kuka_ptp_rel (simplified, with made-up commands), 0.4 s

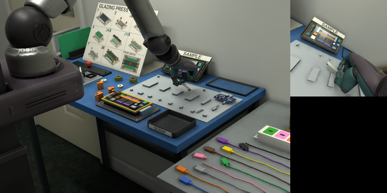R joints -11 59 -12 101 -20 -22 35, 610 37 29, 6 10 -99, 100 -5 5, 0, tips 18 36 106, 19 54 107, 7 43 69, -10 41 61, -21 40 55. Torso joints 762. Base. Camera -308 -952 617, 54 73 -42, 78 -63 -8

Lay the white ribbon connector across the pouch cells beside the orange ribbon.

PTP_REL {A1 -7.60, A2 -4.31, A3 -3.58, A4 14.75, A5 1.58, A6 -8.53, A7 -3.72}
